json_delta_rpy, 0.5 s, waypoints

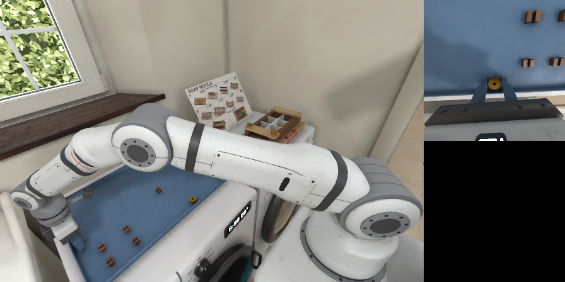R 632 432 871, -1 -1 -100, -100 -7 1, 33. Base. Camera 78 351 1424, 61 -57 -54, -71 -70 -7

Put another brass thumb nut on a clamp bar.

{"arm": {"position": {"x": 0.2, "y": 0.1, "z": -1.0}, "rotation": {"roll": -0.1, "pitch": -0.1, "yaw": 0.0}, "grip": 0.01}, "base": {"forward": -0.1, "left": 0.0, "turn_left": 0.0}}
